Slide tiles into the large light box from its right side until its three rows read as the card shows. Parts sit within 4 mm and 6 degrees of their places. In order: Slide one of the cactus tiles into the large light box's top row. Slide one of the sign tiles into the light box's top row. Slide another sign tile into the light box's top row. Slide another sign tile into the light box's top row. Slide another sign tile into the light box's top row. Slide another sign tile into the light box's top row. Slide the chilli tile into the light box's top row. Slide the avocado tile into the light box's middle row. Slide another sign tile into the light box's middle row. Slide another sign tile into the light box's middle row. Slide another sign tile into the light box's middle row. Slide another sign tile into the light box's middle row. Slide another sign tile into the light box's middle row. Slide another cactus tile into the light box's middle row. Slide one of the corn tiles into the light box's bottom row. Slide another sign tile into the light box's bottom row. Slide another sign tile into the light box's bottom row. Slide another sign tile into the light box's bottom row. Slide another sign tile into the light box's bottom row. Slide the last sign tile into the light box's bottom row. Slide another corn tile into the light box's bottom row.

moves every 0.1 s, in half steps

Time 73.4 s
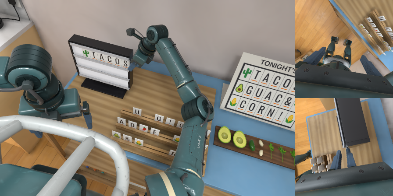C553 R491653409457589513532501595016e547630340 L453615314501600500597499523110e381573294

R504500497
R520500488
R538502475e546502481
R550512452
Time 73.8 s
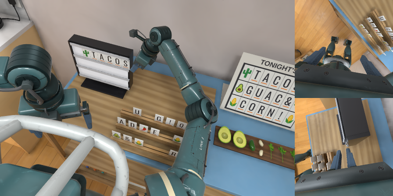C553 R495653406457589513532501595016e552631338 L453615314501600500597499523110e381573294

R553522429
R546530413
R537536409
R529538407
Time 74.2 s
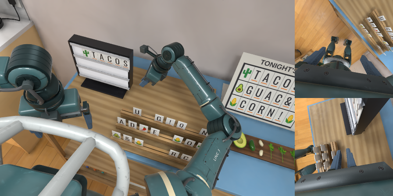C553 R505658389457589514533501595016e570636325 L453615314501600500597499523110e381573294

R524542404
R518542406
R517546407
R514550410
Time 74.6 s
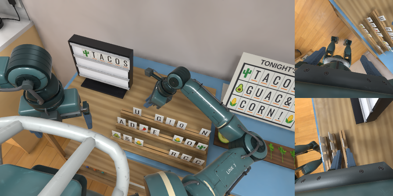C553 R509667369457589515533500594016e584636310 L453615314501600500597499523110e381573294

R511550415
R507546436
R505540460
R502524483
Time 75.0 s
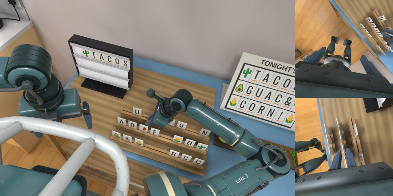C553 R511677356457589515533500595016e591631298 L453615314501600500597499523110e381573294

R500508496
hold
hold
R499516502
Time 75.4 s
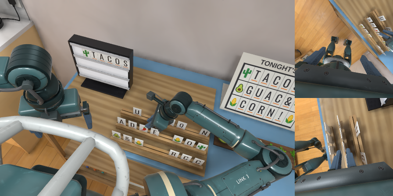C553 R511678355457589514532500595016e591631298 L453615314501600500597499523110e381573294

R497534501
R497536501
R500528500
R500516500502500501500
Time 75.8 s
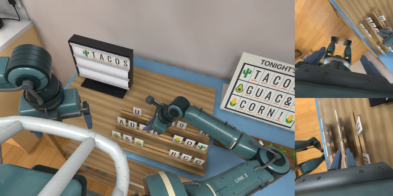C553 R511685355457589514532501595016e591633298 L453615314501600500597499523110e381573294

hold
hold
hold
R500498500500500500484
hold
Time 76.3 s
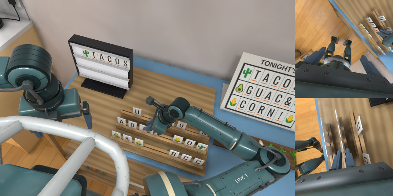C553 R511685355457589515532500595009e591633298 L453615314501600500597499523110e381573294

hold
hold
R502490501
R502470501
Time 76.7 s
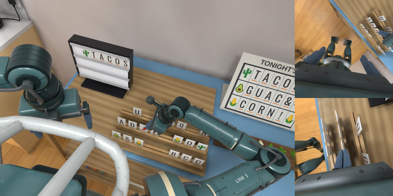C553 R511684355457589515532500595001e591632298 L453615314501600500597499523110e381573294

R502448510
R503428524
R507420542
R508420558e476508546
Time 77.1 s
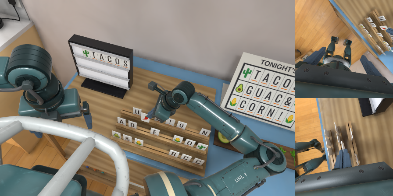C553 R512668362456589515532500595001e590632301 L453615314501600501597499523110e381573294

R507428572e467508557
R506436578499500497500
R504444583
R502448587
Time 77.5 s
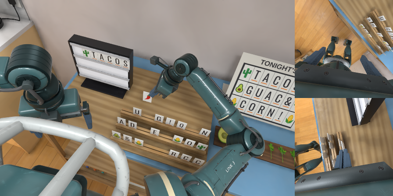C553 R513655379457589513532501595001e581634315 L453615314500600501597499523110e381574294

R500452590
R494456592
R485464594
R472474592502502501500
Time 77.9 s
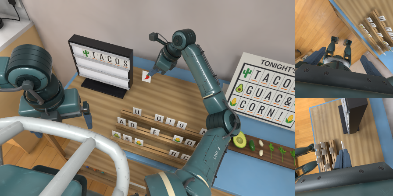C553 R511646398457589513532502595001e566631329 L453615314500600501597499523110e381574294

R466484577
R463498553
R471504530
hold
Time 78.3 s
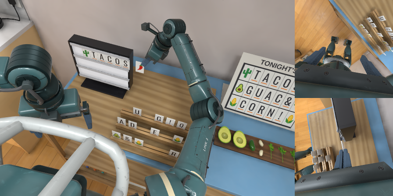C553 R504645408457589513532502595001e554628337 L453615314501600501597499523110e381574294

R498502504
hold
hold
R484504505
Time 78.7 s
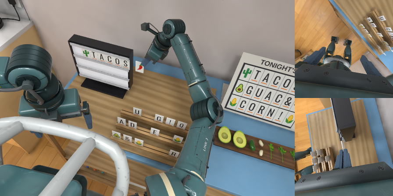C553 R504645408457589514533501594001e553628337 L453615314501600500597499523110e381574294

R469506508502500501500
R463504510
R470502509
R473500508
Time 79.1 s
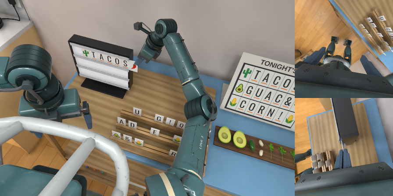C553 R497646410457589514533501595001e549628339 L453615314501600500597499523110e381574294

R473500508
R472500510e480490508
R475500509e483488507
R486500504
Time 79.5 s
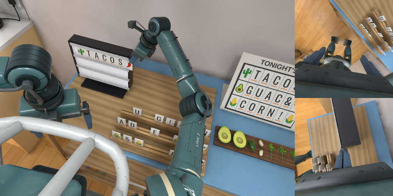C553 R491646412457589514533501595001e545626341 L453615314501600500597499523110e381573294

hold
hold
R499500502500500500515
hold
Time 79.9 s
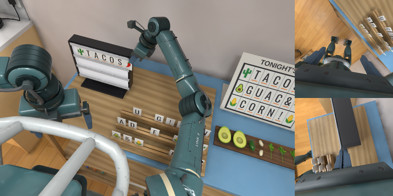C553 R491646412457589514533501595007e544626341 L453615314501600500597499523110e381573294

R500500500
hold
hold
hold
R511508497501500503500
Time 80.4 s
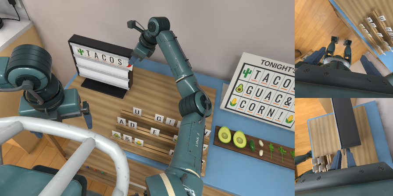C553 R491646412456589514532501595016e544626341 L453615314501600500597499523110e381573294

R531520489501500507500
R534528479502500513500
R518528471505500516500
R495522475504500514500
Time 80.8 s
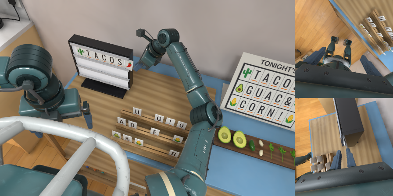C553 R496652407449584517533501594016e554633336 L453615314501600500597499523110e381573294

R478512491
R472504506
R473502508
R483500507
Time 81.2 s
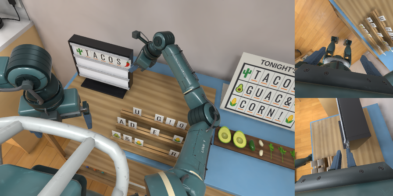C553 R491653408447583517533501595016e553635337 L453615314501600500597499523110e381573294

hold
hold
R500500500
hold
R497500501
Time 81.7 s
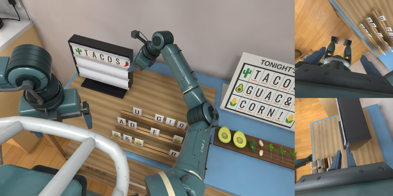C553 R491653408447583517533501594016e552635337 L453615314501600500597499523110e381573294

R491500500
R487500502
R486500504
R487500502
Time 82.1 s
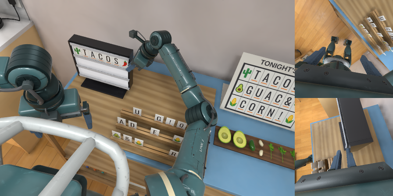C553 R488653408447583517533501595016e551634338 L453615314501600500597499523110e381573294

R489500503
hold
hold
hold
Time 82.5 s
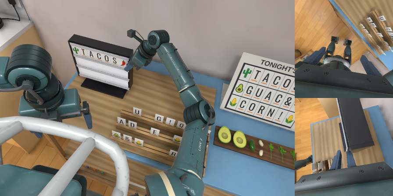C553 R487653409448583517533501594016e549634338 L453615314501600500597499523110e381573294

R518498487
R537496472
R549506454
R544518433498500499500
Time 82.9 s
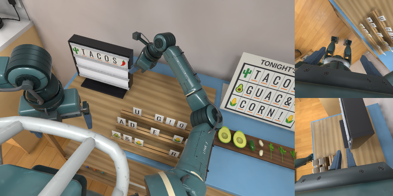C553 R493653403447583518533501594016e557636334 L453615314501600500597499523110e381573294

R523532417497498496500
R502538411498498495500e558516454
R487542409497500494500e549510458
R479544407497500492500
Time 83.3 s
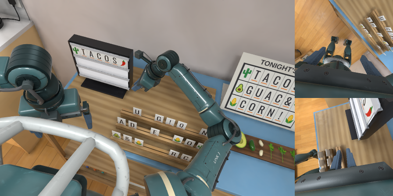C553 R495660385450585517533501594016e570640324 L453615314501600500597499523110e381574294

R475544410497498492500
R472546411495498493500
R471546414497500494500
R469546418497500494500
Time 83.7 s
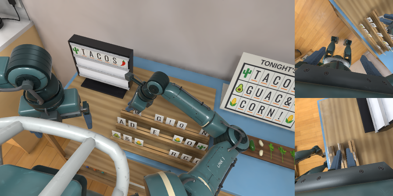C553 R489669366455588515533500595016e575642319 L453615314501600500597499523110e381574294

R467548421
R466550428
R474544446
R483536464
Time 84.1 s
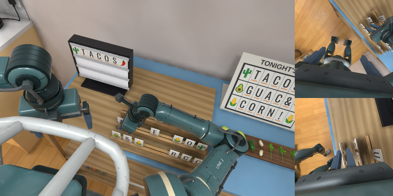C553 R482680351457589514533500595016e575646317 L453615314501600500597499523110e381574294

R492522485
hold
R500500500
hold
R500502500
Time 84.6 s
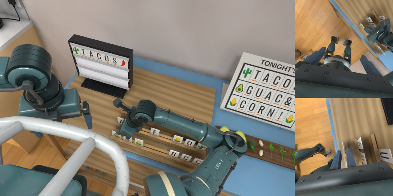C553 R481682349457589514532501595016e575648317 L453615314501600500597499523110e381573294

R500518500
R498534499
R498534499
R498528499
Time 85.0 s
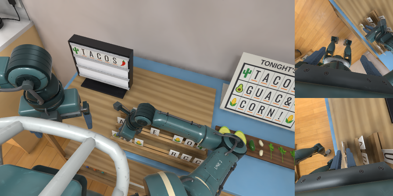C553 R481688349457589514532501595016e575650316 L453615314501600500597499523110e381573294

R500516500
hold
hold
R500500500501500498484
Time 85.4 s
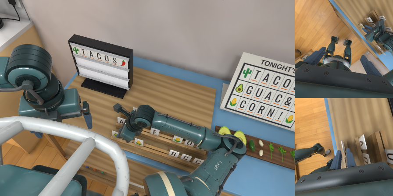C553 R481690349457589514532501595016e575650315 L453615314501600500597499523110e381573294

hold
R500500500500500500500
hold
hold
hold
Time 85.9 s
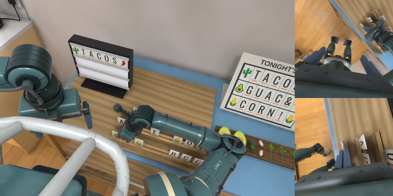C553 R481690349457589514532500595001e575650316 L453615314501600500597499523110e381573294

R500496500
R500476500
R503452504
R512428515
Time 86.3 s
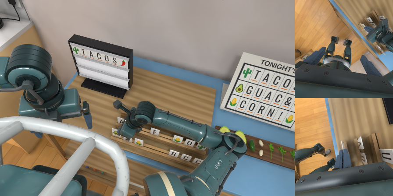C553 R482683349457589514532500595001e575649317 L453615314501600500597499523110e381573294

R523414533
R536418553
R543430568
R551446579
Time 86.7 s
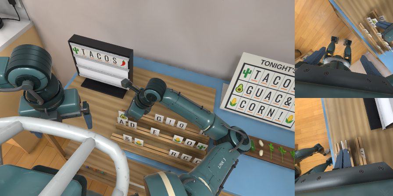C553 R490666362457589514532501595001e575642319 L453615314501600501597499523110e381573294

R554458587
R552470591
R551476597e482486522
R547484599e473486529
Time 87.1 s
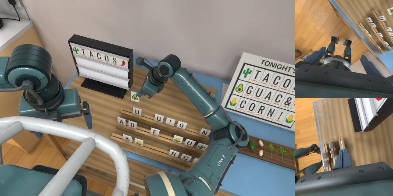C553 R501660382457589513532501595001e573639322 L453615314501600501597499523110e381573294

R542492601e463488537
R531500604500502500500e450492544
R516506603e441486548
R494512580e442490542
